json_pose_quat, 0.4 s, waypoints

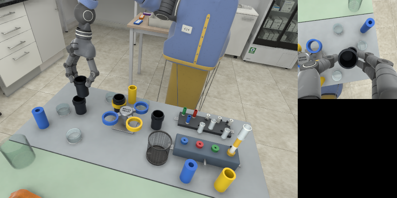R 817 -342 1082, 26 -3 -97, -5 -100 1, 51, tips 0 -37 176, 15 36 178, -15 37 178. Base. Camera 1322 144 1549, -73 -25 -64, -39 92 9
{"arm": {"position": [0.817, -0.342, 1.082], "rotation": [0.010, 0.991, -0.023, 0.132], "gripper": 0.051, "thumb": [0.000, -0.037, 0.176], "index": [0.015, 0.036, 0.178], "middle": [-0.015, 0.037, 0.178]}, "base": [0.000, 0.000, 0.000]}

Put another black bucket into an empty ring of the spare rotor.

{"arm": {"position": [0.857, -0.181, 1.070], "rotation": [-0.002, 0.991, 0.035, 0.132], "gripper": 0.036, "thumb": [0.000, -0.018, 0.172], "index": [0.015, 0.021, 0.175], "middle": [-0.015, 0.021, 0.175]}}
